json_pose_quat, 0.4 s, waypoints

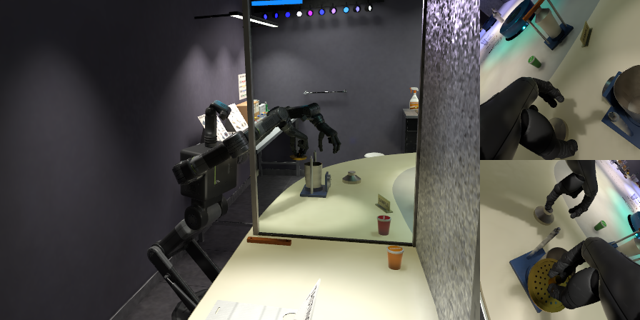R 440 170 200, -1 0 -100, 70 72 -1, 7, tips 17 33 125, 25 54 126, 6 56 125, -11 43 56, -22 41 51. L 525 332 192, 0 0 -100, -99 14 0, 63, tips 15 -9 125, 23 -87 126, 6 -87 125, -10 -41 65, -21 -39 59. Base. Camera 1342 -1669 663, -55 80 -23, 83 55 -5
{"right": {"position": [0.440, 0.170, 0.200], "rotation": [0.003, -0.376, -0.927, 0.002], "gripper": 0.007, "thumb": [0.017, 0.033, 0.125], "index": [0.025, 0.054, 0.126], "middle": [0.006, 0.056, 0.125], "ring": [-0.011, 0.043, 0.056], "little": [-0.022, 0.041, 0.051]}, "left": {"position": [0.525, 0.332, 0.192], "rotation": [0.001, -0.654, 0.757, -0.002], "gripper": 0.063, "thumb": [0.015, -0.009, 0.125], "index": [0.023, -0.087, 0.126], "middle": [0.006, -0.087, 0.125], "ring": [-0.010, -0.041, 0.065], "little": [-0.021, -0.039, 0.059]}, "base": [0.000, 0.000, 0.000]}

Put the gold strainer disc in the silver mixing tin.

{"right": {"position": [0.448, 0.184, 0.206], "rotation": [0.002, -0.369, -0.929, -0.002], "gripper": 0.000, "thumb": [0.020, 0.047, 0.120], "index": [0.022, 0.044, 0.122], "middle": [0.006, 0.052, 0.123], "ring": [-0.010, 0.042, 0.056], "little": [-0.021, 0.041, 0.051]}, "left": {"position": [0.562, 0.365, 0.182], "rotation": [0.001, -0.659, 0.752, -0.002], "gripper": 0.062, "thumb": [0.015, -0.008, 0.125], "index": [0.023, -0.085, 0.126], "middle": [0.006, -0.086, 0.125], "ring": [-0.010, -0.040, 0.066], "little": [-0.021, -0.039, 0.060]}}
